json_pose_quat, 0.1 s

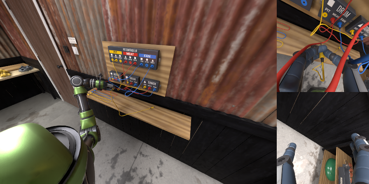R 383 -243 738, 85 -24 -47, 23 -63 74, 126, tips 0 -75 146, 12 74 147, -12 74 147. L 575 517 1121, 76 -21 -61, 7 -92 39, 0, tips 0 9 144, 12 1 143, -12 -12 148. Base. Head 27 34. Camera 110 43 1515, 73 38 -57, 46 -89 0
{"right": {"position": [0.383, -0.243, 0.738], "rotation": [0.307, 0.802, 0.301, 0.414], "gripper": 0.126, "thumb": [0.000, -0.075, 0.146], "index": [0.012, 0.074, 0.147], "middle": [-0.012, 0.074, 0.147]}, "left": {"position": [0.575, 0.517, 1.121], "rotation": [0.169, 0.891, 0.114, 0.407], "gripper": 0.000, "thumb": [0.000, 0.009, 0.144], "index": [0.012, 0.001, 0.143], "middle": [-0.012, -0.012, 0.148]}, "base": [0.000, 0.000, 0.000], "head": [0.478, 0.600]}

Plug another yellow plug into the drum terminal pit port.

{"right": {"position": [0.383, -0.244, 0.738], "rotation": [0.307, 0.803, 0.300, 0.414]}, "left": {"position": [0.630, 0.519, 1.125], "rotation": [0.166, 0.879, 0.059, 0.444], "thumb": [0.000, -0.006, 0.137], "index": [0.012, 0.005, 0.141], "middle": [-0.012, 0.006, 0.140]}}
